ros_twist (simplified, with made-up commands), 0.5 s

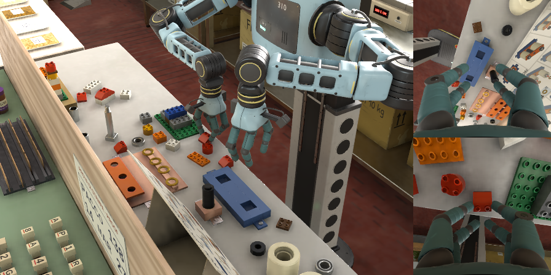R 320 -16 23, 0 0 -100, 18 -98 0, 26, tips 18 -20 131, 19 22 132, -19 11 129, -19 -11 129. L 409 318 194, 0 0 -100, 91 41 0, 44, tips 19 30 131, 19 -30 131, -19 -30 131, -19 30 131. Base. Camera 954 1110 899, -39 -72 -57, -87 49 -2

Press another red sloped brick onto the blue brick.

right_twist: {linear: {x: 0.001, y: -0.002, z: 0.046}, angular: {x: 0.00, y: 0.00, z: 0.00}}
right_gripper: {position: 0.010}
right_thumb: {thumb_x: 0.000, thumb_y: 0.029, thumb_z: -0.017}
right_index: {index_x: 0.000, index_y: -0.038, index_z: -0.034}
right_middle: {middle_x: 0.000, middle_y: -0.033, middle_z: -0.025}
right_ring: {ring_x: 0.000, ring_y: 0.033, ring_z: -0.025}
left_twist: {linear: {x: 0.002, y: 0.000, z: 0.002}, angular: {x: 0.00, y: 0.00, z: 0.18}}
left_gripper: {position: 0.044}
left_thumb: {thumb_x: 0.000, thumb_y: 0.000, thumb_z: 0.000}
left_index: {index_x: 0.000, index_y: 0.000, index_z: 0.000}
left_middle: {middle_x: 0.000, middle_y: 0.000, middle_z: 0.000}
left_ring: {ring_x: 0.000, ring_y: 0.000, ring_z: 0.000}
cmd_vel: {linear: {x: 0.000, y: 0.000}, angular: {z: 0.000}}
